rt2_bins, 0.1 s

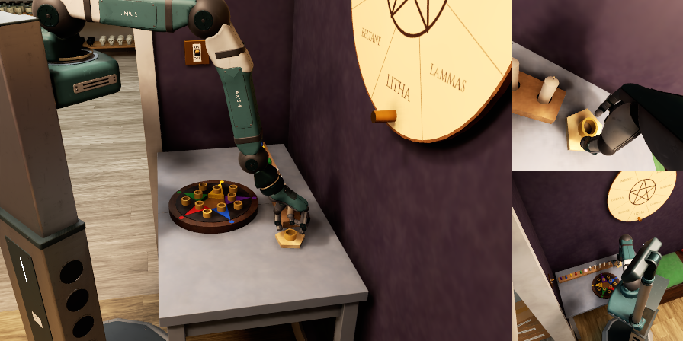R 373 -449 43, 0 7 -100, 51 -86 -6, 27, tips 15 17 124, 15 76 125, 7 43 74. Base. Camera -519 -1061 782, 68 57 -46, 64 -77 1

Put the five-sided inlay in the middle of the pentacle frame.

0 128 128 124 128 128 128 195 128 132 128 128 124 128 128 128 128 128 128 128
